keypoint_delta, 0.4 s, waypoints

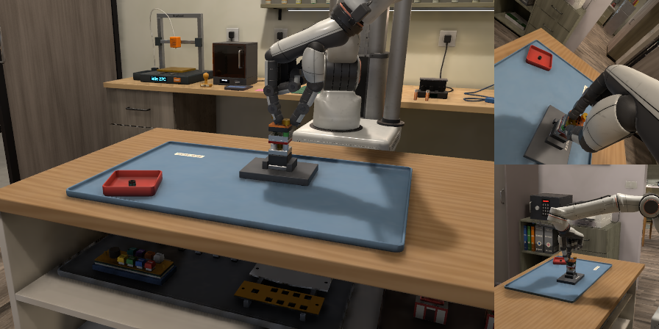R 78 176 873, -10 99 4, -93 -11 35, 3, tips 21 48 176, 25 80 179, 9 64 89, -15 61 80, -31 60 72. Base. Camera 312, 0 30 95, 100 -1 0

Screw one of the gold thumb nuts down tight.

R499501499505500500497499503t500499500i500501500m500500500r500500500l501500500 B500500500
